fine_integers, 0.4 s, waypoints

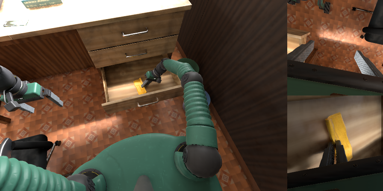R 612 -149 475, -1 58 -82, -1 82 58, 8. L 412 341 825, 0 0 -100, 0 100 0, 110. Base. Head -14 63. Camera 95 -16 1363, 44 -11 -89, -25 -97 0
61178,-14907,47510,184,-29897,-9461,775,41217,34114,82456,2,-31397,13,11000,0,0,0,-2516,10987

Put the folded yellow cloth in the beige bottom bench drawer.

61289,-16484,50510,212,-29946,-9202,886,41228,34093,82385,2,-31406,13,11000,77,-6,0,-2539,10991
